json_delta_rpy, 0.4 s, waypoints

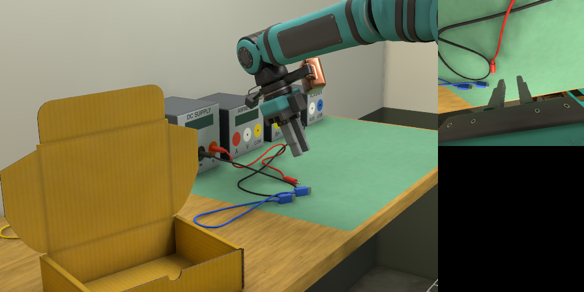R 542 -123 917, -39 -12 -91, 24 -97 3, 25. Base. Camera -362 971 1340, 70 -66 -28, -69 -72 -2

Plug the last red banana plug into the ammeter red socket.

{"arm": {"position": {"x": -21.8, "y": 34.4, "z": -14.1}, "rotation": {"roll": 1.5, "pitch": 0.9, "yaw": -9.4}}, "base": {"forward": 0.2, "left": 0.0, "turn_left": 0.0}}
